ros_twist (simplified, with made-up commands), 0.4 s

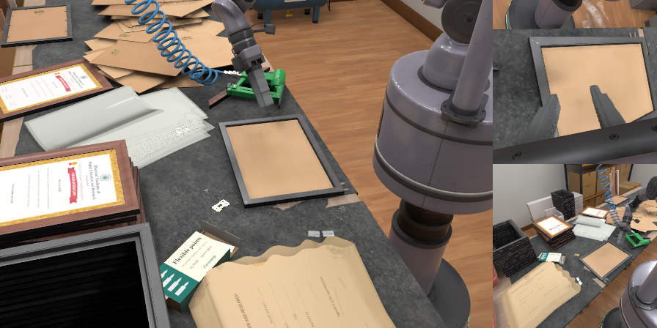R 461 98 82, -55 23 -80, -57 60 56, 46. Camera -76 1165 802, 38 -69 -62, -87 -50 2

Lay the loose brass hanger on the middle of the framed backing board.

twist: {linear: {x: -0.041, y: 0.201, z: 0.010}, angular: {x: -0.06, y: -0.40, z: 0.30}}
gripper: {position: 0.046}
